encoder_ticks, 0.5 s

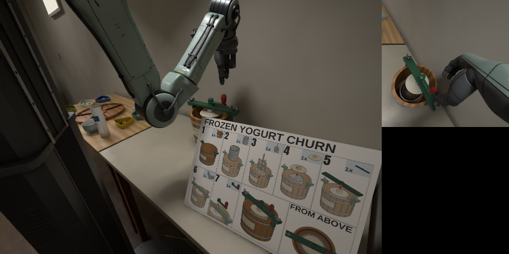R joints -18 9 128 26 -103 -27, 473 238 333, 2 4 -100, 51 86 5, 60, tips 19 16 149, 31 95 150, 8 95 150, -13 48 79. Torso joints 816. Base. Camera 154 -448 505, 20 86 -46, 96 -28 -10
1840,2146,3509,2339,871,1738,60,19,16,149,31,95,150,8,95,150,-13,48,79,816,0,0,2048

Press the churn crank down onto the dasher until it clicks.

done
